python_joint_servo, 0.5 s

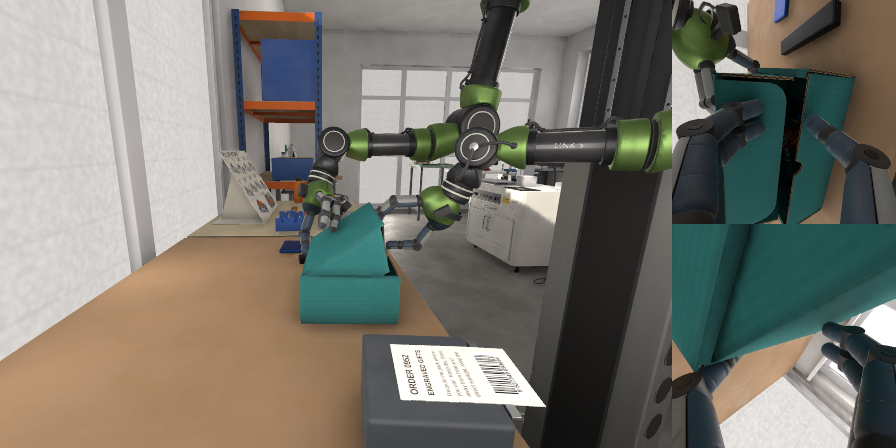R joints 17 3 86 16 -68 -110, 547 -217 99, 30 75 -59, -28 66 70, 76, tips 0 -47 146, 12 45 147, -12 46 147. L joints -56 -4 92 -5 -67 26, 409 -171 107, 72 -50 -48, -44 19 -87, 41, tips 0 30 145, 12 -29 147, -12 -27 146. Torso joints 808. Base. Camera 769 383 271, -39 -89 -22, -92 40 1
right.servo_j([0.297, 0.047, 1.499, 0.283, -1.194, -1.912])
right.gripper.move(0.076)
right.move_thumb(0.000, -0.047, 0.146)
right.move_index(0.012, 0.045, 0.147)
right.move_middle(-0.012, 0.046, 0.147)
left.servo_j([-0.980, -0.067, 1.608, -0.088, -1.167, 0.459])
left.gripper.move(0.041)
left.move_thumb(0.000, 0.030, 0.145)
left.move_index(0.012, -0.029, 0.147)
left.move_middle(-0.012, -0.027, 0.146)
torso.move(0.808)
base.move(0.000, 0.000, 0.000)

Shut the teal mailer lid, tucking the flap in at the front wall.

right.servo_j([0.277, -0.105, 1.591, 0.300, -0.852, -2.012])
right.move_index(0.012, 0.046, 0.147)
left.servo_j([-1.012, -0.096, 1.551, -0.094, -1.100, 0.503])
left.gripper.move(0.043)
left.move_index(0.012, -0.029, 0.146)
left.move_middle(-0.012, -0.031, 0.148)
